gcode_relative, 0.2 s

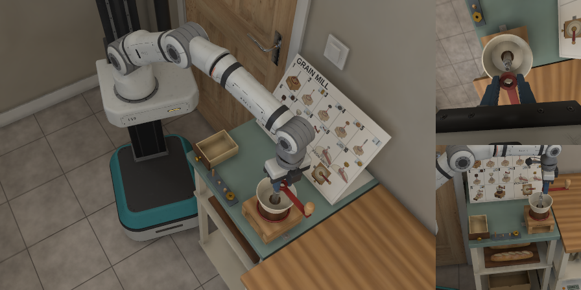R 676 316 236, -1 0 -100, -14 99 0, 29. Base. Camera 1183 -17 1224, -56 17 -81, 28 96 0

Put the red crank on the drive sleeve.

G91 G1 X-10.1 Y-1.4 Z-1.6 A0.0 B0.0 C0.0 S0.0
